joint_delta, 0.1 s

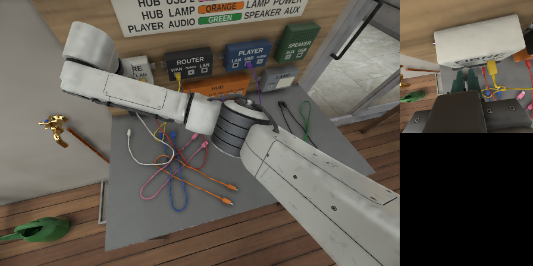R joints -4 64 -66 71 27 -87 63, 996 316 232, 54 0 -84, 0 -100 0, 11. Torso joints 494. Base. Head -14 57. Camera 510 178 602, 53 -13 -84, -24 -97 0

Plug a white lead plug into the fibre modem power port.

R495507501476501518492489
